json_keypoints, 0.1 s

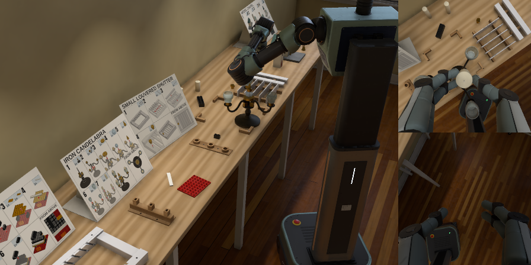R 508 -350 276, 36 -9 -93, -11 -99 5, 62, tips 0 -40 146, 12 39 147, -12 39 147. L 433 368 340, 32 12 -94, 34 -94 -1, 22, tips 0 21 145, 12 -18 147, -12 -19 146. Base. Camera -1912 848 1424, 84 -7 -54, -8 -100 0
{"right": {"points": [464.8, -339.3, 387.4, 512.5, -309.3, 273.8, 503.4, -390.7, 278.1], "thumb": [0.0, -40.1, 145.6], "index": [11.5, 38.9, 147.0], "middle": [-11.5, 39.1, 146.7]}, "left": {"points": [394.7, 353.0, 452.5, 440.2, 348.2, 339.6, 425.8, 387.8, 340.0], "thumb": [0.0, 20.6, 144.8], "index": [11.5, -18.2, 146.5], "middle": [-11.5, -19.0, 146.3]}, "base": [0.0, 0.0, 0.000]}

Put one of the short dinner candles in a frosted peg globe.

{"right": {"points": [464.8, -338.5, 387.7, 512.6, -308.3, 274.0, 503.3, -390.7, 278.5], "thumb": [0.0, -40.4, 145.6], "index": [11.5, 39.2, 147.0]}, "left": {"points": [394.5, 353.8, 452.5, 437.7, 355.5, 339.8, 428.3, 381.4, 339.9], "thumb": [0.0, 13.1, 142.2], "index": [11.5, -12.3, 144.6], "middle": [-11.5, -13.1, 144.5]}, "base": [2.6, -7.2, -0.019]}
